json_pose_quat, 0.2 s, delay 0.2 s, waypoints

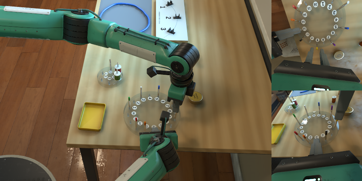R 690 -3 35, 2 79 -61, 100 -2 0, 0. L 770 54 90, 0 0 -100, 44 90 0, 22. Camera 575 -606 918, 6 67 -74, 100 -9 0
{"right": {"position": [0.690, -0.003, 0.035], "rotation": [0.309, -0.641, -0.628, -0.315], "gripper": 0.000}, "left": {"position": [0.770, 0.054, 0.090], "rotation": [0.001, 0.224, 0.975, 0.001], "gripper": 0.022}}

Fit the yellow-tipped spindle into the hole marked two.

{"right": {"position": [0.690, -0.003, 0.029], "rotation": [0.304, -0.641, -0.632, -0.313]}, "left": {"position": [0.771, 0.055, 0.089]}}
